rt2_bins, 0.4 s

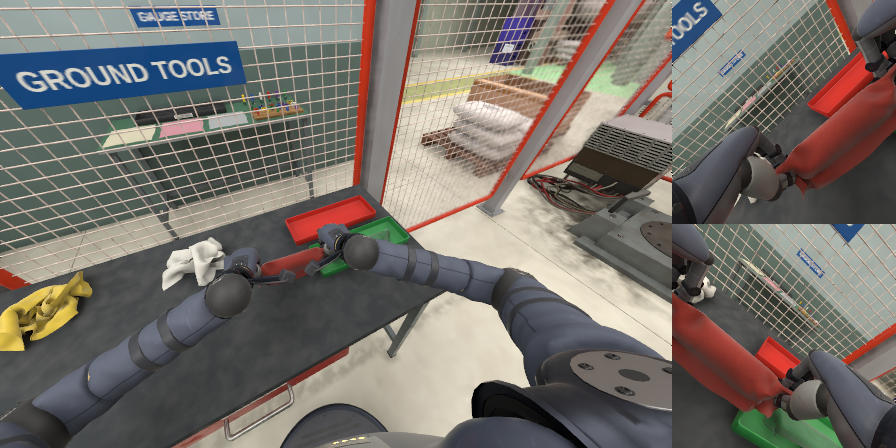R 536 -99 956, 27 3 -96, 94 21 27, 0, tips 15 40 125, 23 53 126, 3 50 125, -12 47 122, -27 49 109. L 511 100 956, 27 3 -96, -96 0 -27, 0, tips 16 -37 124, 22 -51 126, 6 -50 126, -13 -47 121, -28 -49 109. Base. Head -15 45. Camera 130 -21 1478, 68 -18 -71, -26 -97 0

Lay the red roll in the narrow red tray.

0 128 128 128 128 128 128 255 128 128 128 128 128 128 128 128 128 128 128 128 128 128 128 128 128 128 128 128 128 255 128 128 128 128 128 128 128 128 128 128 128 128 128 128 128 131 128 127 128 128
